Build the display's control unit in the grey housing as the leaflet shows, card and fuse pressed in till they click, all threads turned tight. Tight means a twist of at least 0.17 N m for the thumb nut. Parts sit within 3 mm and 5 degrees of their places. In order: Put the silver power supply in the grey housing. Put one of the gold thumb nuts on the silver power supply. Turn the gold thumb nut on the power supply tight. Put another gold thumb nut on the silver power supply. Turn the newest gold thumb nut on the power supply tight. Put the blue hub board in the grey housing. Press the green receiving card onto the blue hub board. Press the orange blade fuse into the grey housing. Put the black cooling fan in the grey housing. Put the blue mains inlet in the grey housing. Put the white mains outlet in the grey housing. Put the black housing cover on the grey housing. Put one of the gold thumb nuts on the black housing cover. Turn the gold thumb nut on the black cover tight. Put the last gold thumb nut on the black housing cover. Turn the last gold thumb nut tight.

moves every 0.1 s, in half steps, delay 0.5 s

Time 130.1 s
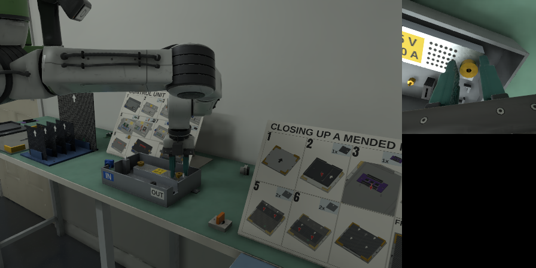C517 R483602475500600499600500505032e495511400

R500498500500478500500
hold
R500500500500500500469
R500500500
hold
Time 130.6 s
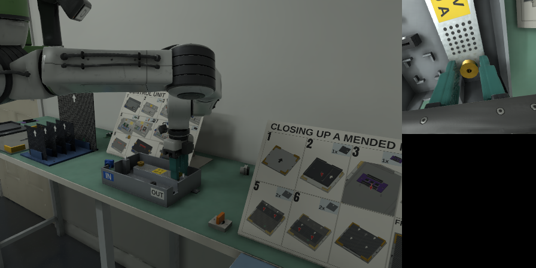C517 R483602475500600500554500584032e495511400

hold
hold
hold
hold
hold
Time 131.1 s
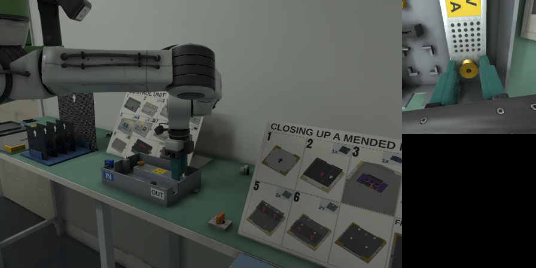C517 R483602475500600500545500589027e495511400

R500500500500524500500
R500500500500548500500
R500500500500556500500
R500500500500556500500
R500498500500554500500
R500498500500554500500
R500498500500556500500
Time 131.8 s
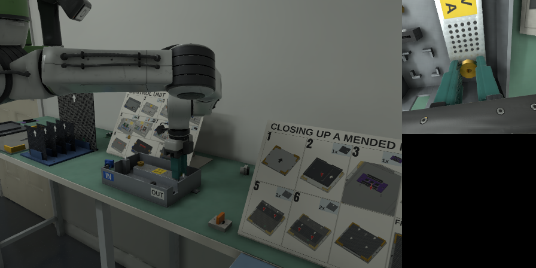C517 R483602475500600500556500583023e495511400

R500498500500556500500
R500498500500556500500
R500498500500556500500
R500498500500554500500
R500498500500554500500
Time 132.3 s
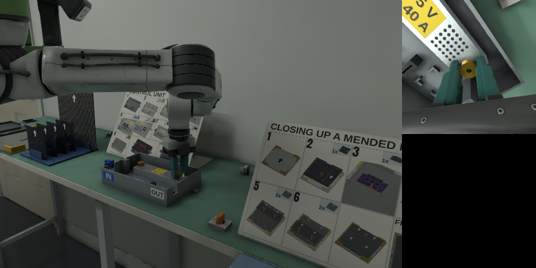C517 R483602475500600500590500544023e495511400

R500498500500556500500
R500498500500556500500
R500498500500556500500
R500498500500554500500
R500498500500554500500
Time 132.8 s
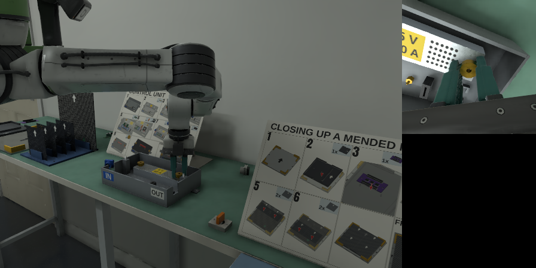C517 R483602475500600500600500494023e495511400

R500498500500556500500
R500498500498556500500
R500498500498556500500e500504502
R500498500500556500500
R500498500500552500500
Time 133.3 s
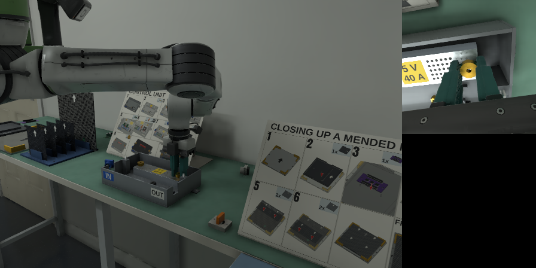C517 R483602475500600500583500445023e495510400

R500498500500540500500
R500500500500488500500
hold
hold
hold
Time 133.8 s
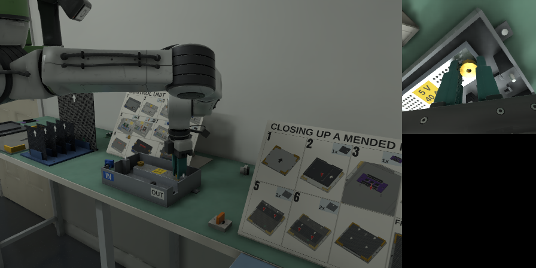C517 R483602475499600500545500410023e495511400

hold
R498500500500510500500
R498500500500518500500
R498500500500514500500
hold
hold
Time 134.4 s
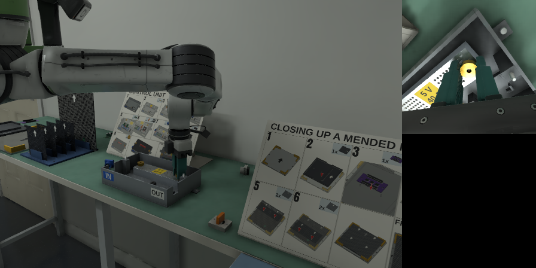C517 R483602475499600500545500411023e495511400

R498500500500502500510
R498500500500502500509
hold
hold
R500496500
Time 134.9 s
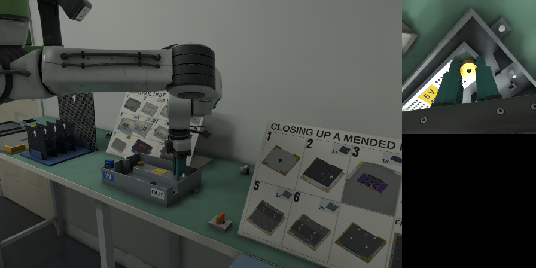C517 R483602475500600500538500408023e495511400

R500488500
R500476498
R500460498
R500448500
R500450500
R500458500
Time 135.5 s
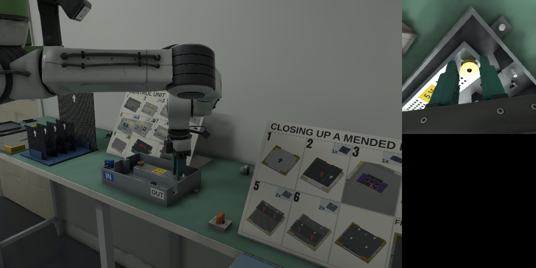C517 R483602475500600500538500407032e495511400

R500476500
hold
hold
R502494502510500490540
R506490504521500479540
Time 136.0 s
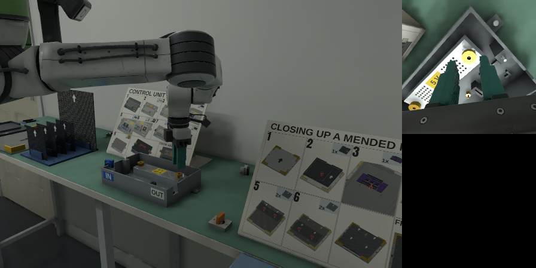C517 R483591475500600500538500407032e495504399

R508486506529500469540
R508486508533500465540
R506486508529500471540
R504488506521500479540
R502494504512500490500
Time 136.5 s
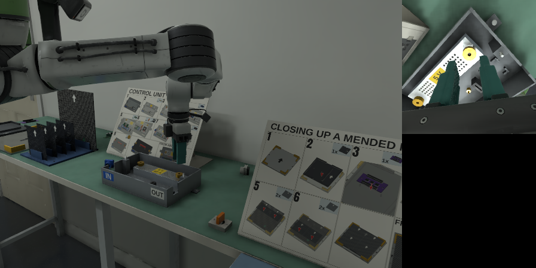C517 R483588476502600502538501407032e494502397

hold
hold
R500498500
hold
hold
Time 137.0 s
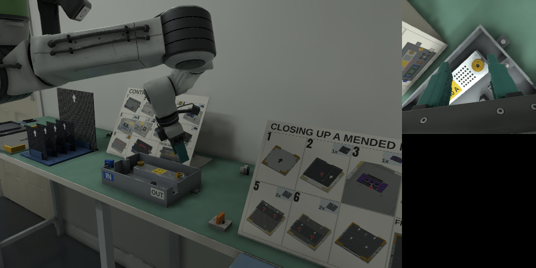C517 R485585477528592527540515409057e493495391

hold
B501500500
B504498500
B509497500
B513495500
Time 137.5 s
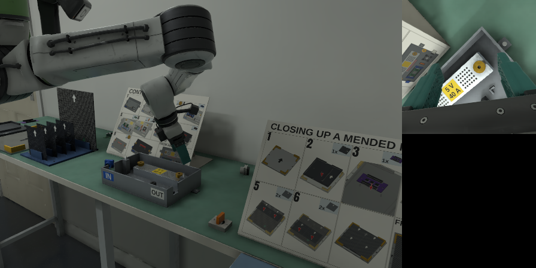C517 R486584477529591529540516410079e493495390

B517493499
B521492499
B524491499
B528490499
B531488499
B533487499
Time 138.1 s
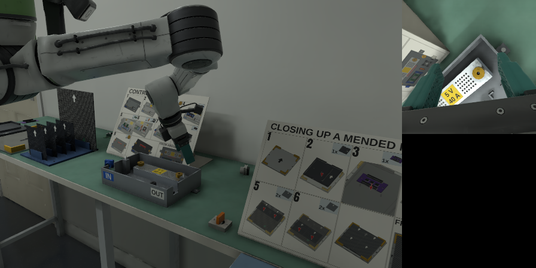C517 R490584478529591529540516410079e497495390

B536487499
B537486499
B538486499
B538486499
B538486499
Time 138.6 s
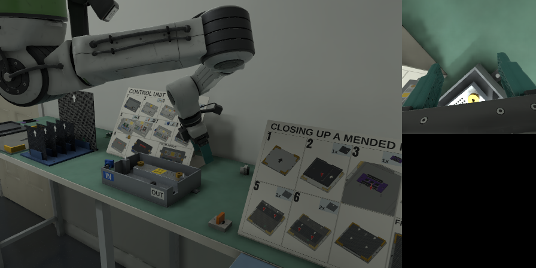C517 R505584479529591529540516410079e513495392

B537486499
R500500500 B535486499
B534487499
B532488499
B529489499
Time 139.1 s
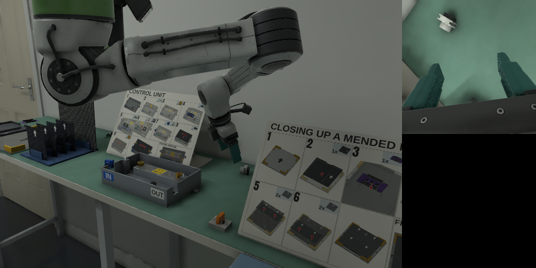C517 R528584481529591528539516409079e535495394

B525490499
B522492500
B518494500
B514495499
B510496500
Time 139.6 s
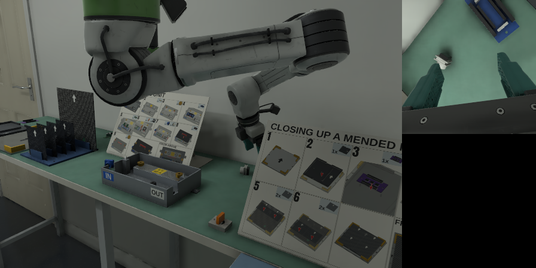C517 R549585483529591528539516409079e556495395

B505498500
hold
hold
hold
R508502494494482498500
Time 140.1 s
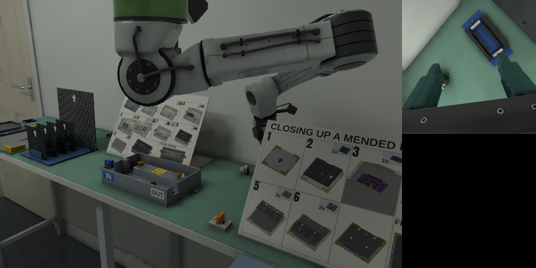C517 R561584484529591528539516409079e568495396

R518506485490464496500
R523508481486450494500
R523508481484442493500
R524508485486450492500
R520506487490464494500
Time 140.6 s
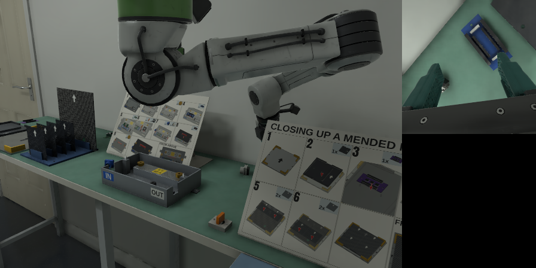C517 R563584484529591528539516409079e569495396

R510504492494480498500
hold
hold
hold
hold
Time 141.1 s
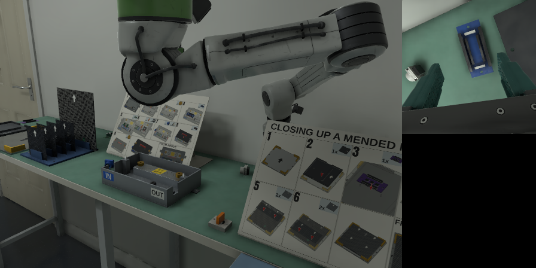C517 R569587480522593528574502433079e568493392

R508522512
R517548523
R519566523
R515570516502500498500
R506564510
R500552504
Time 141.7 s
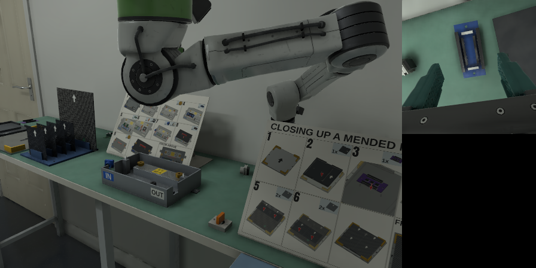C517 R570587479521594527580500439079e568493391

R500534500
R500522500
R500510500
hold
hold
